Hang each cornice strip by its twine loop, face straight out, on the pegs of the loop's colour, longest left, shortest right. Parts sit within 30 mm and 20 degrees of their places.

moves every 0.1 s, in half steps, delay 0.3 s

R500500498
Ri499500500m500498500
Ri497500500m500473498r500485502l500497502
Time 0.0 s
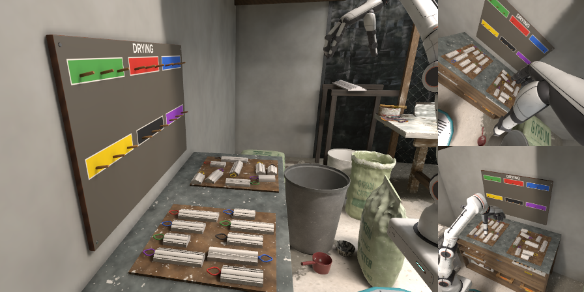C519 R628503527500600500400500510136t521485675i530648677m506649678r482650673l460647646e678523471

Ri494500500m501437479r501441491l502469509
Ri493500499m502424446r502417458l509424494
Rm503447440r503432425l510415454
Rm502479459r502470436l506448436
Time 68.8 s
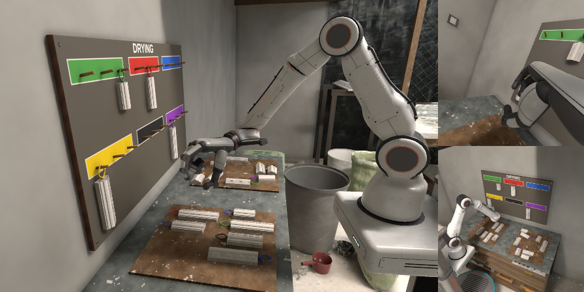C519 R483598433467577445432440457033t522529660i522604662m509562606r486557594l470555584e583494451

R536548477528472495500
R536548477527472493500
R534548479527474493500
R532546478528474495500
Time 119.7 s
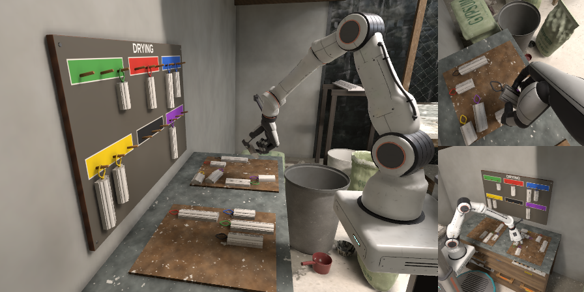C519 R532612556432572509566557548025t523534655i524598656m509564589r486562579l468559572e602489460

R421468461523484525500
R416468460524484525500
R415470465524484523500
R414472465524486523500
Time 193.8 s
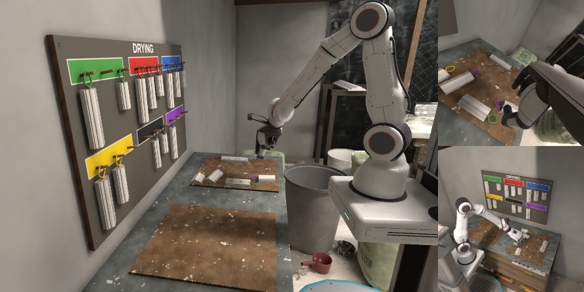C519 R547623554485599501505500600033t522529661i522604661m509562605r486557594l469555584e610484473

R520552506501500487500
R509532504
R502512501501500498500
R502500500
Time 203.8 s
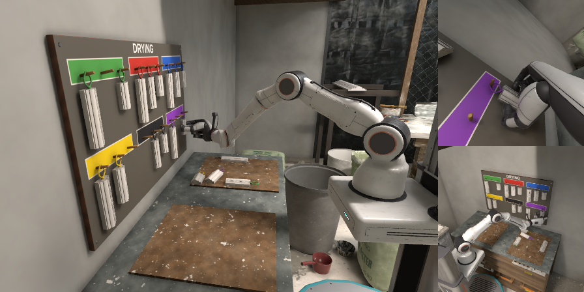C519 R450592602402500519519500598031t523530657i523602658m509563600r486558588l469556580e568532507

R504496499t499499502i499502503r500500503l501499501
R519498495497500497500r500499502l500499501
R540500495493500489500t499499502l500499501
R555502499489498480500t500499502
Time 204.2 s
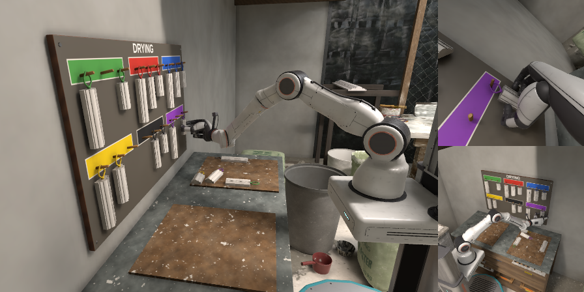C519 R450592602402500519519500598030t523531657i523602658m509562605r486558592l470556583e568532507

R563508504487494470500
R568514508485492464500
R568518510485492464500
R569524514487492462500
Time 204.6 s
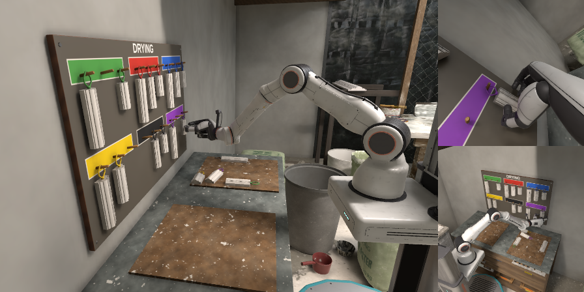C519 R459593602402511518518504598033t522529660i522604661m509562606r486557593l469555584e575521506

R570528516489494462500
R572530518489494462500
R570534518489496462500
R569536521491496461500
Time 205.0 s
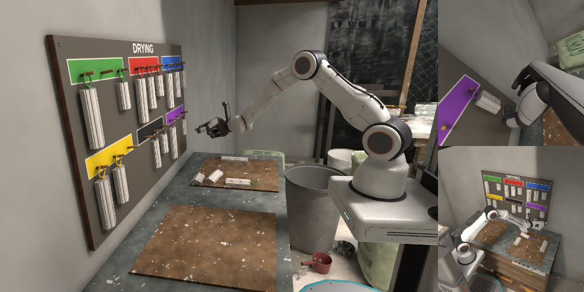C519 R473600605408538511515509598033t522529661i522604661m509562606r486557593l469555584e584512506

R562536520493496461500
R560538521493496461500
R558538521495498460500
R559540523495498460500
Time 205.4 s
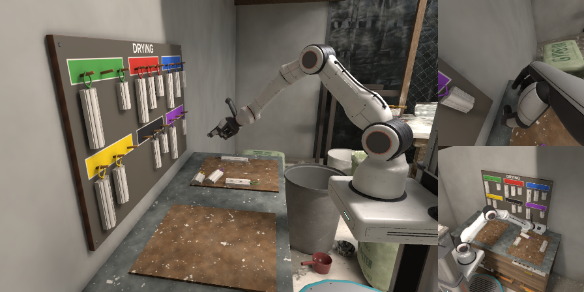C519 R489610609423563504515512598033t522529661i522604661m509562606r486557593l469555584e589509507

R555538524497498460500
R548538519497498460500
R541538517499500461500
R535538516501500461500
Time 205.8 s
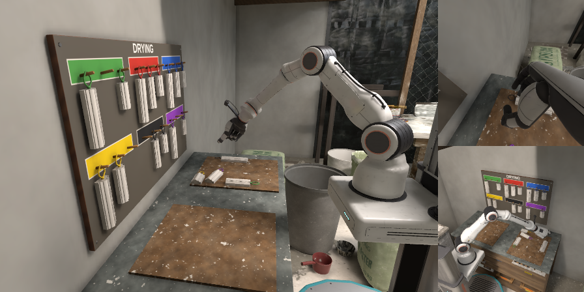C519 R503620614444583500517512598033t522529661i522604661m509562606r486557593l469555585e589512510

R530538513501500461500
R523538511501500461500
R516536508503500460500
R509534504504500466500
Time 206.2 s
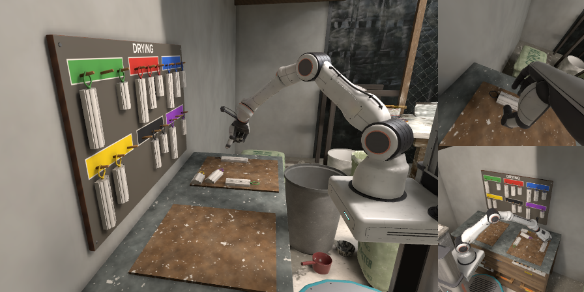C519 R513630618470595498519508598033t522529661i522604661m509562606r486557593l469555585e585519514

R506530501504500474500
R502518500
R500506498501500496500
R501498498
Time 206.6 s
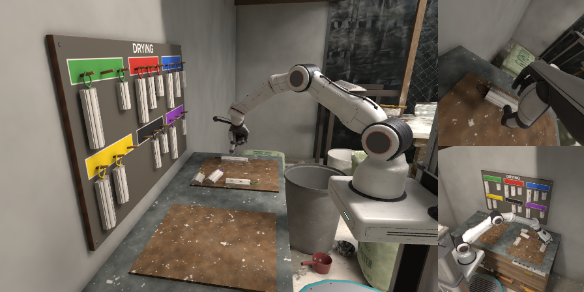C519 R518638620496600500521501598033t522529661i522604661m509562606r486557593l469555585e579530516

hold
R501500498
R501510498
R503522497
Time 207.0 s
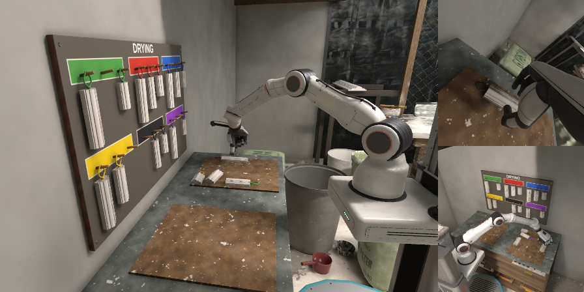C519 R518639620500600500521500598033t522529661i522604661m509562606r486557593l469555585e578531516

R503532497
R503536497
R501534498
R502524500
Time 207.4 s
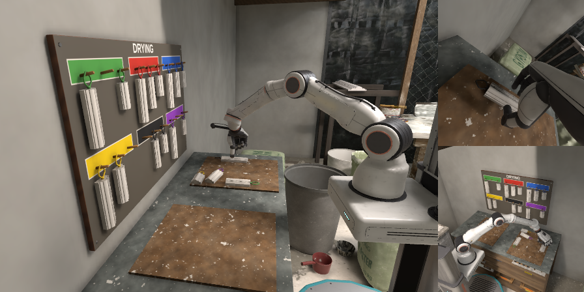C519 R519644620500600500520500598033t522529661i522604661m509562606r486557593l469555585e577533517

R502510500
hold
hold
Rt501507494i501495495
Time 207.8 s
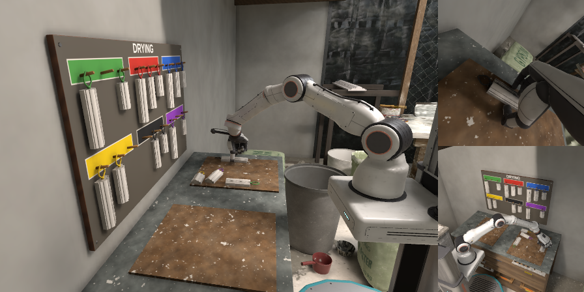C519 R519649620500600500520500598033t522528660i522604661m509562606r486557593l469555585e576536518

R501504498t502512494i502489495
R501504498t500501499i500499500
Rt500501501i500499502m500500497r500500498l501501498
R501500498t500506500i501495500m500499495r500500496l501501496
Rt501508498i501494498r500500496
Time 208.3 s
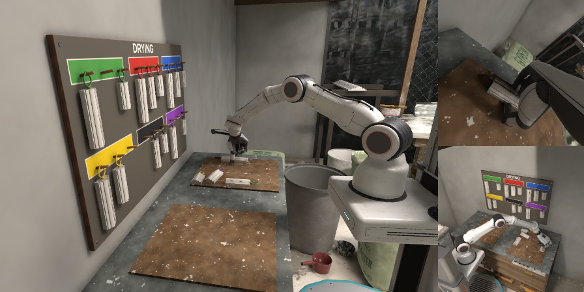C519 R519651620500600500521500598025t523534656i523599657m509562606r486557593l469555585e576537518

Rt501508497i501494497m500500495r500500496l501501496
R501502496i501494497m500500495r500500496l501501497
Rm500500496r500500496l501501497
Rt501509496i502491496m500500496r500501496l500501497
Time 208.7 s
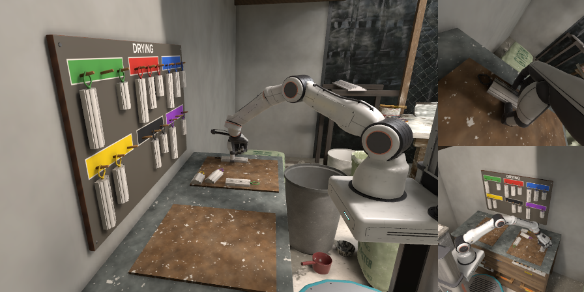C519 R519650620500600501521499598024t523534657i523599658m509561601r486557589l470556581e576537518

R501496498m500500496r499501496l500501497
R501480496500500502500t501508496m500500496r499501496l500501497
R498456492501500504500m500501496r499501497l500501497
R496432482500498510500
